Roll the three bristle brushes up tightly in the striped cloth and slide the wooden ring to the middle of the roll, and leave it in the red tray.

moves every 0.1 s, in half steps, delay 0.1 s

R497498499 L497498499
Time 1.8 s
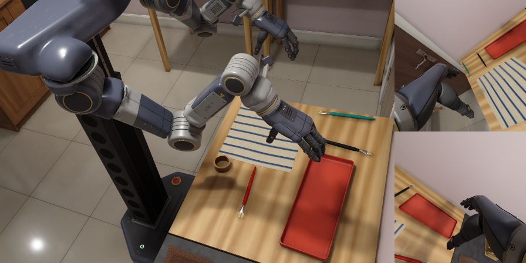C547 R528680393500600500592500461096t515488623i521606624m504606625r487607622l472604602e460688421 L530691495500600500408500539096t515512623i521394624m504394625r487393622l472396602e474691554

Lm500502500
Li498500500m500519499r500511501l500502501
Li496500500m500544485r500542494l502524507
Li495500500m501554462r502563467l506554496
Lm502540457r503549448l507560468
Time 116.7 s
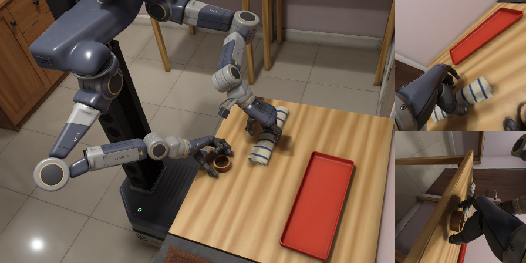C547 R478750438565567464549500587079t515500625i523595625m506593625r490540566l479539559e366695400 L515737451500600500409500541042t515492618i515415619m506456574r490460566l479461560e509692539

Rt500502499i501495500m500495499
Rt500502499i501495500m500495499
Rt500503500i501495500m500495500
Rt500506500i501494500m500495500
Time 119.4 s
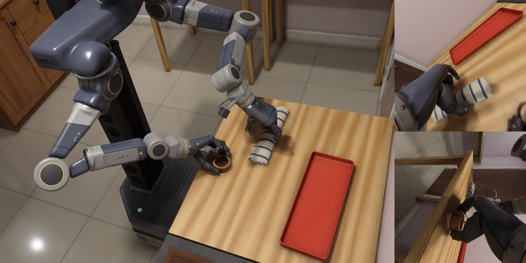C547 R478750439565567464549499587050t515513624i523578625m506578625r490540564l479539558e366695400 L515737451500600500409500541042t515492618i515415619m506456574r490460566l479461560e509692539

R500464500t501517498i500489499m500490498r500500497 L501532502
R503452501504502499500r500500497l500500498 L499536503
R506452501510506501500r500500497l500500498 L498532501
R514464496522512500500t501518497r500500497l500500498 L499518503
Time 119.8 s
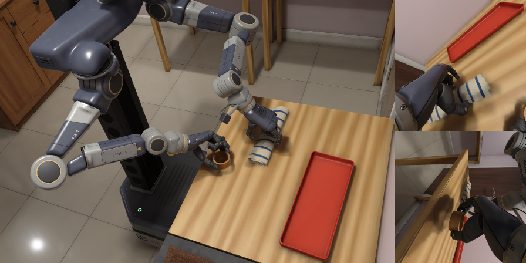C547 R479743438564568464550498586049t515512625i524576626m506577625r490540561l479540555e367691398 L515743451500600500409500541042t515492618i515415619m506456574r490460566l479461560e508694539

R524478489533518499500
R529488486542522498500r500501498l500501498
R532490486545522499500
R532490486546522500500
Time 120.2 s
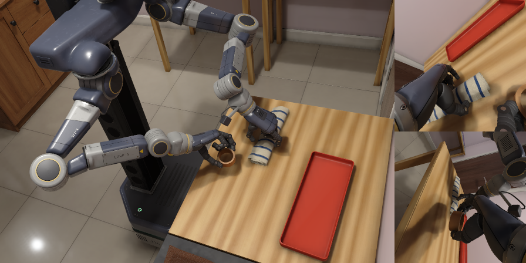C547 R484739436560576475562476575049t515512624i524576626m506577625r490540558l479540553e369688396 L515745451500600500409500541042t515492618i515415619m506456574r490460566l479461560e508695539

R530490484546524500500r499501499l500501499
R530490484546524500500
R530490484545524499500
R530492484545524499500r500501499l500500499
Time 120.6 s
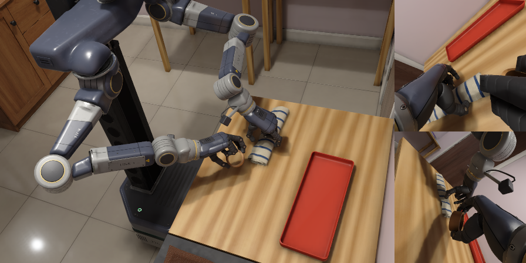C547 R491737433556582493573454550049t515512624i524576626m506577625r490541557l478542552e373688395 L515745451500600500409500541042t515492618i515415619m506456574r490460566l479461560e508695539

R529492486546524500500
R529492486546524500500
R529492486545524499500
R529492486545524499500
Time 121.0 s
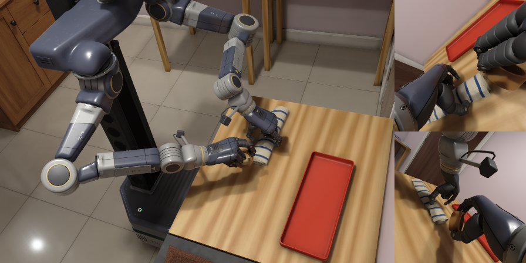C547 R498735430557582512580442517049t515512624i524576626m506577625r490542556l478542551e375694396 L515745451500600500409500541042t515492618i515415619m506456574r490460566l479461560e508695540

R529494486544524502500
R527496487543524500500
R522502490538522499500
R509516499524512501500
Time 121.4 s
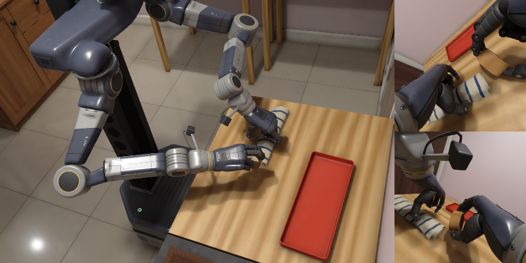C547 R504734427560575528580442483049t515512624i524576626m506577625r490542556l478542551e375709403 L515745451500600500409500541042t515492618i515415619m506456574r490460566l479461560e508695540

R497526509510504501500
R495520511502502499500 L498500501
hold
hold
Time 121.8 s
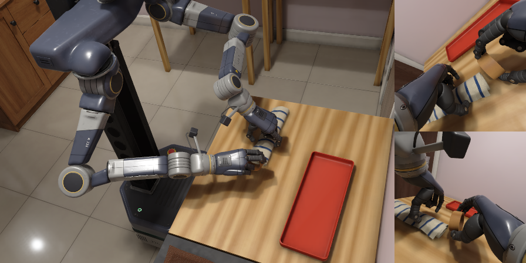C547 R504739428561572532579444475049t515512624i524576626m506577625r490542556l478542551e375715408 L515745451500600500409500541042t515492618i515415619m506456574r490460566l479461560e508695539

hold
L498510504t500502503i500498503
L498522504
L498526504e497506499
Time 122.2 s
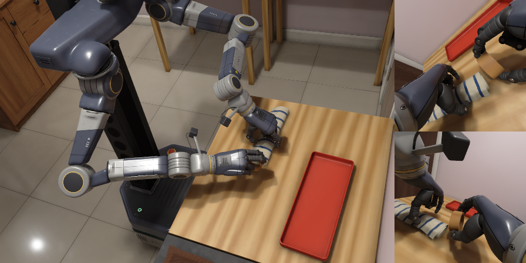C547 R504739428561572532579444475049t515512624i524576626m506577625r490542556l478542551e375715409 L515747451500600500409500541044t515493619i515413621m506456574r490460566l479461560e508695540

L497524502
L498520501
L499518503
Lt499500500
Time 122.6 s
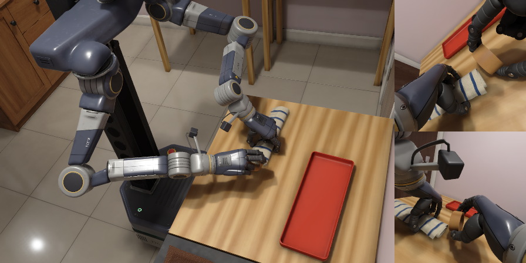C547 R504738428561572531579444476049t515512624i524576626m506577625r490542556l478542551e375715408 L515752451500600500409500541045t515494621i515413622m506456574r490460566l479461560e507697540

L499508503i500499500
Lt498500500
Lt499499500
Lt499497498i500503494
L499512503t501490491i501511486
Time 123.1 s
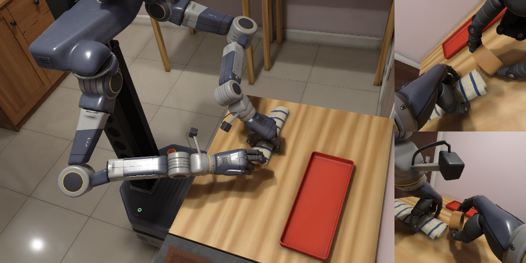C547 R504738428561572531579444476049t515512624i524576626m506577625r490542556l478542551e375715408 L515752451500600500409500541045t515495620i515413621m506456574r490460566l479461560e507698540

L501514504t502487486i502511487
Rt500518498i498490498m500492498r500501500 L501512504t502489489i502510493
L499508503t501492494i501509498
L497506502t501491498i501512500
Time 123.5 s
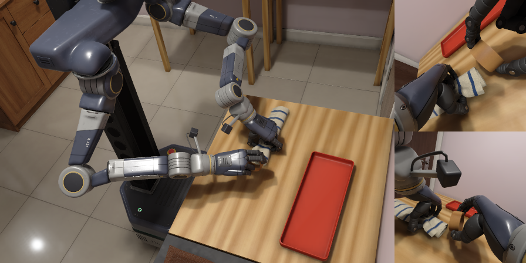C547 R505739428561572531579444475049t515512624i523576625m506577625r490543556l478542551e375715408 L515754451499600500409500541025t516481607i517427608m506456574r490460566l479461560e507699540

L497506502t501490499i501512500
Lt501493500i501507500
L499504503t500501499i501503498m500500499r500500499l500500499
Lt500497498i501506497m500500497r500500497l500500497
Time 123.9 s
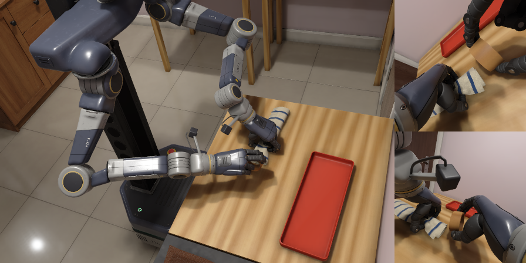C547 R504738428562572531579444475049t514512624i523576625m506577625r490543556l478542551e375715408 L515755451500600500409500541016t517476607i517434609m506456574r490460566l479461560e506699540

Lt500495498i501507497m500500497l501500497
Lm500500497r500500497
Lm500500497r500500497l501499497
Lt500496498i501506498m500500497r500500497
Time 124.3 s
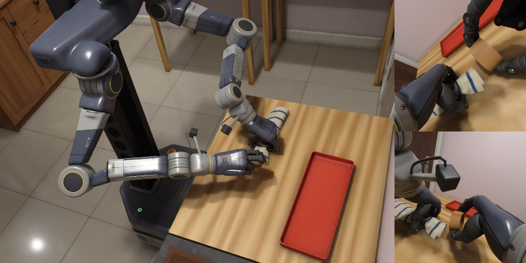C547 R504738428561572531579444476049t514512624i523576625m506577625r490543556l478542551e375715408 L515755451500600500409500542014t517475606i518437607m506456569r490460563l479461557e506699540

Lt501495498i501505499m500500497r500500497l500500498
Lm500500497r500500497l500500498
Rt502519498 Li501506499m500500497l500500498
Lt500496499r500499497l500499498
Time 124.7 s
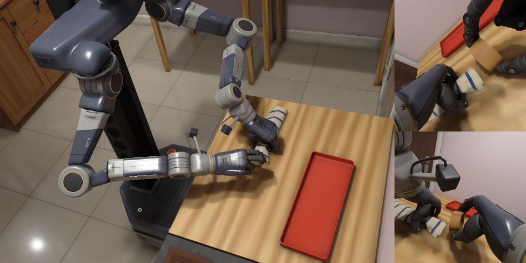C547 R504739428561572531579444476049t514512624i523576625m506577625r490543556l478542551e375715408 L515755451500600500409500542010t518472606i518438607m506455565r491460559l479460553e506699540

Lt499497499
Lt499497499i500506499m500500499l500499499
Lt500497499i501506499r499499499l500499499
Lt500496499
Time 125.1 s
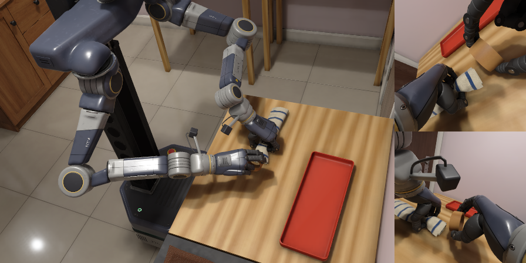C547 R504739428561572531579444475049t515512624i523576625m506577625r490543556l478542551e375715408 L515755451500600500409500542008t518471606i518440607m506455563r491459557l478459552e506699540

Li501506498r499499499
Lt499496498r500498499
Lt500496498i501506498
L499496503497500502500
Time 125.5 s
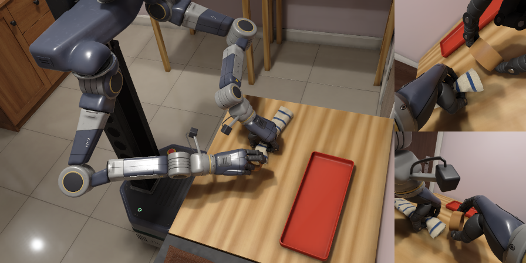C547 R504739428561572531579444476049t515512624i523576625m506577625r490543556l478542551e375715408 L515755451500600500409500542005t518469606i518441607m506455563r490457556l478458551e506699540

L501490504492500503500i501507498
L501486504491500504500t500497498
L501482504491500504500t500496498
L499482503491500504500i501508497
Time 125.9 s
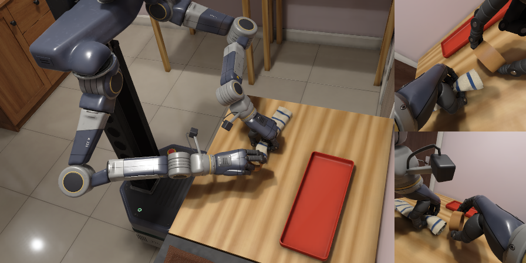C547 R504739428561572531579444476049t515512624i523576625m506577625r490543556l478542551e375715408 L515753451498600495409500542004t519467606i518442609m506455563r490457556l478458551e507700542

L501482504491500504500
L501484504489500505500t499497499
L499484503489500505500t499498500i501507497m500500501r500500501e504498517
L499484503491500504500t499499500i501506497m500500502r500501502l500500501
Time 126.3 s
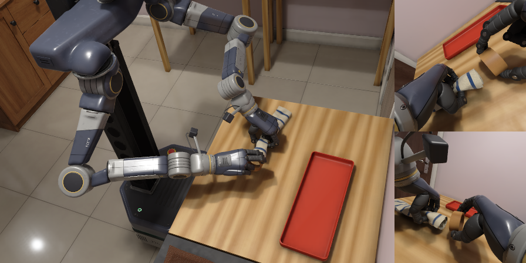C547 R504739428561572532579444475049t515512624i523576625m506577625r490543556l478542551e375715408 L515750451494599487409500542003t518467606i518442610m506455563r490457556l478458551e507701547

L499484503492500503500m500501503r500501503l501501502
L499490503495500503500m500501504r500501503l501501503
Lt499500500i501505498m500501504r500501503l501501503
R498498501 Lm500500505r500501503l500501503
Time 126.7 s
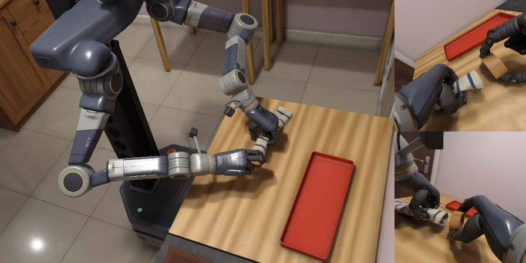C547 R504739428561572531579444476049t515512624i523576625m506577625r490543556l478542551e375715408 L515747451492598483409500542003t518467606i518442610m506456566r490458559l479459554e508700549

Lr500501503l500501503
Lt500499499m500500504
Lm500500504r500501502
Ll500500501
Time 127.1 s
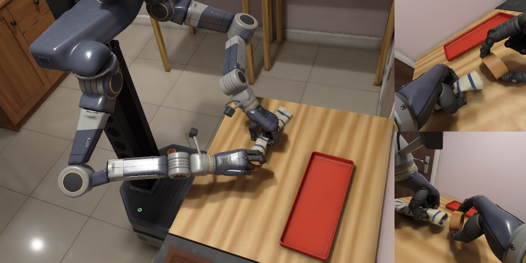C547 R504738428561572531579444475049t515512624i523576625m506577625r490543556l478542551e375714408 L515747451492598483409500542003t518468607i518442610m506457568r490459563l479461557e508700549

hold
Lm500499504r500500501
R496502508500504500500 Lt500499499l501500501
R492502510501512497500
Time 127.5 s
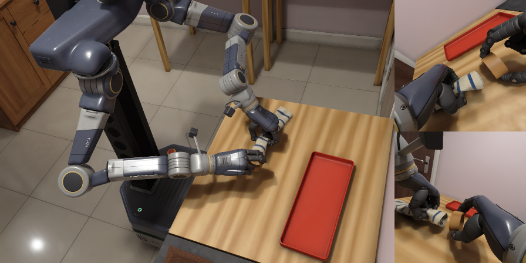C547 R504739428561572531579444475049t515512624i523576625m506577625r490543556l478542551e375714408 L515747451492598483409500542003t518468607i518442611m507457569r490460564l478461558e508700549

R492500510499516496500
R492500510499518496500
R492502510501518497500
R494502509501518497500e495524554
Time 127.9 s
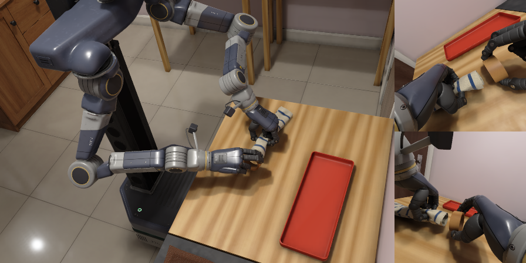C547 R503739429567570524573441466049t515512624i523576625m506577625r490543556l478542551e373729428 L515747451492598483409500542004t518468607i518442611m507456570r490460564l479461558e508700549

R494502509501516497500e489498505
R491504508501514497500e488488486
R492502510499512496500e492490484
R494500509499512496500e493490483
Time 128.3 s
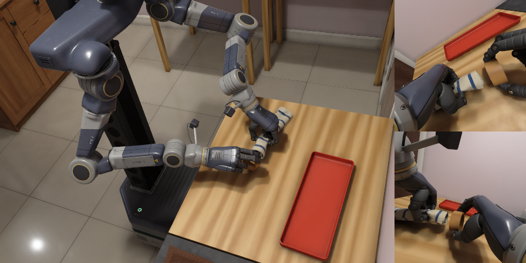C547 R502740431571569516568440457049t515512624i523576625m506577625r490543556l478542551e371731434 L515748451492598483409500542004t518468607i518442611m507457570r490460564l479461558e508700549

R494500509501514497500e497490485
R494500509501514497500e499492488
R494500509499516496500e501498494
R495502511499516496500e504502499
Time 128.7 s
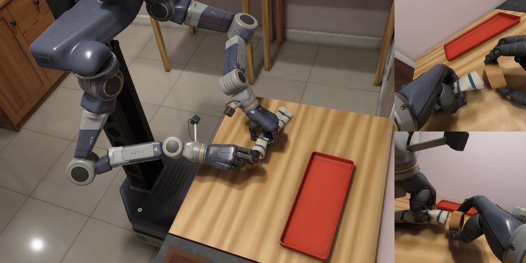C547 R501740432574567509562439450049t515512624i523576625m506577625r490543556l478542551e369729431 L515747451492598483409500542004t518468607i518442611m507457570r490460564l479461558e508700549

R498502516501512497500e508506504
R504502521501506497500e512510504
R507502522e516508502
R509502518e518506495
